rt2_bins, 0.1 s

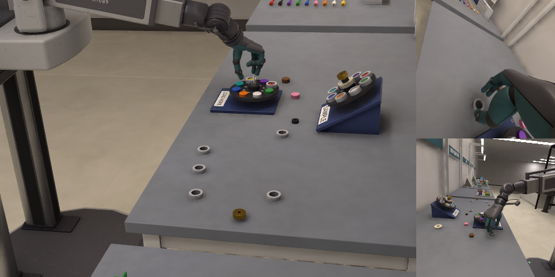R 630 158 38, 0 -1 -100, 70 71 0, 39, tips 15 20 123, 24 74 123, 7 74 123, -9 31 78, -18 32 70. Base. Camera 969 -1817 831, -21 87 -45, 98 20 -7

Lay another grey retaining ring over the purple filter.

0 128 127 124 128 128 128 148 128 128 128 128 128 128 128 128 128 128 128 128 128 128 128 128 128 128
